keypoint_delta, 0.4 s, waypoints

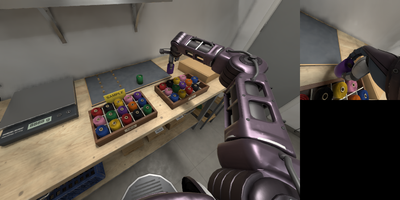R 133 318 598, 1 100 8, 12 -8 99, 40, tips 12 12 104, 20 65 105, 5 65 105, -8 35 48, -18 34 43. Base. Camera 461, 0 73 68, 100 0 0

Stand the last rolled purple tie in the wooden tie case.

R641512518500498515507501484t502516497i499492499m500492498r500501499l500501500 B500500500
